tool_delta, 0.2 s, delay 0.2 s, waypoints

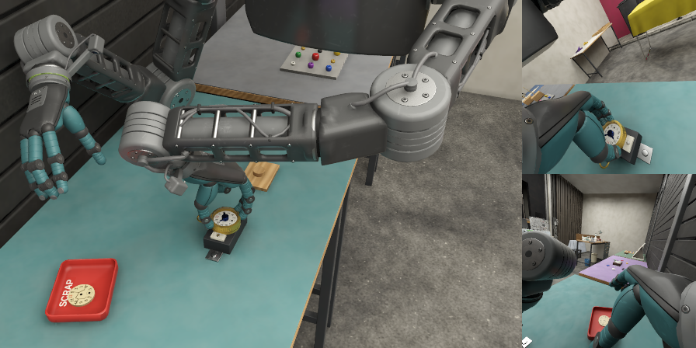R -272 493 614, 41 84 -35, -22 -28 -93, 96, tips 15 -12 123, 21 106 124, 4 106 125, -13 107 122. L -62 615 644, 0 100 0, -86 0 -52, 43, tips 15 -18 124, 24 -76 125, 7 -76 125, -11 -44 55. Base. Camera 660, 0 63 78, 100 0 0

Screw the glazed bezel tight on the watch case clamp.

R500500500t500500500 L500500500500501569486t500492499i499504500m500503500 B500500500
